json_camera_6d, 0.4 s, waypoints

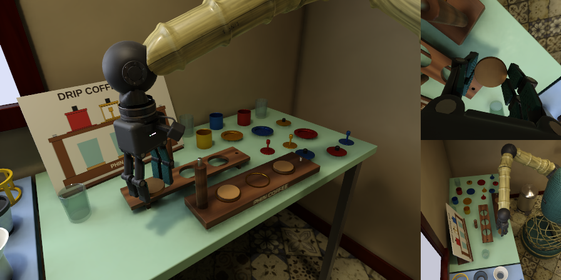R -122 88 520, 4 89 46, -56 40 -73, 54. Camera 433, -3 -89 -45
{"arm": {"position": [-0.122, 0.088, 0.520], "rotation": [0.829, 0.228, -0.511, -0.559, 0.397, -0.728], "gripper": 0.054}}

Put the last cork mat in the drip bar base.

{"arm": {"position": [-0.070, 0.006, 0.511], "rotation": [0.987, 0.033, -0.156, -0.154, 0.456, -0.876], "gripper": 0.049}}
